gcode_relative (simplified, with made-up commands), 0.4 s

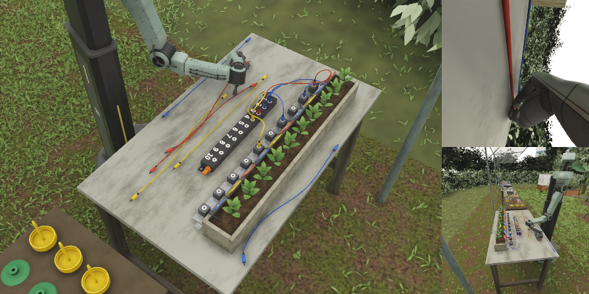R 517 -197 813, 86 17 -48, -18 98 3, 0, tips 19 46 148, 21 73 151, 8 52 86, -13 48 76. Base. Camera -546 -1541 2270, 36 52 -77, 83 -56 0

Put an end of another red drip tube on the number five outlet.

G91 G1 X0.3 Y0.0 Z10.3
M100 (thumb) 0.3 0.9 -0.5
M100 (index) 0.5 -1.2 -0.3
M100 (middle) 0.1 0.7 -5.9
M100 (ring) 0.0 0.6 -4.5
